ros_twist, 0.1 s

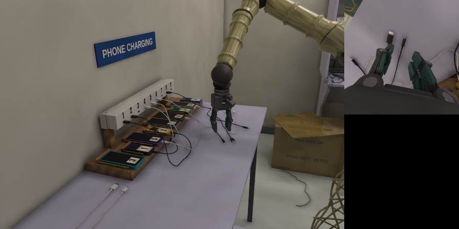R 620 -276 864, 0 0 -100, 100 4 0, 48. Base. Camera 901 799 1356, -6 -93 -36, -100 8 -5

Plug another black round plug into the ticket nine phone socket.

twist: {linear: {x: -0.012, y: 0.023, z: -0.034}, angular: {x: -0.01, y: 0.00, z: 0.05}}
gripper: {position: 0.048}
cmd_vel: {linear: {x: 0.000, y: 0.000}, angular: {z: 0.00}}
